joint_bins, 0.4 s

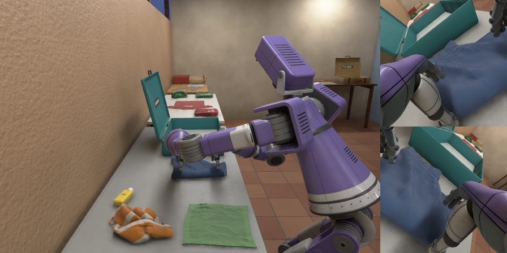R joints 59 1 -47 101 -20 -115 73, 503 -28 78, 5 -5 -100, 77 -63 7, 86, tips 15 -4 124, 21 97 125, 4 97 125, -13 97 122. L joints 98 35 -82 72 89 -42 -20, 633 101 77, 4 -5 -100, -64 77 -7, 85, tips 15 3 124, 21 -97 126, 4 -97 125, -13 -98 122. Torso joints 405. Base. Camera -322 1066 683, 65 -71 -28, -74 -67 -2

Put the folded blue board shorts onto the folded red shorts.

125 128 127 121 127 136 132 228 128 128 128 128 128 128 128 128 128 128 128 128 123 124 129 121 129 131 122 227 128 128 128 128 128 128 128 128 128 128 128 128 128 128 128 128
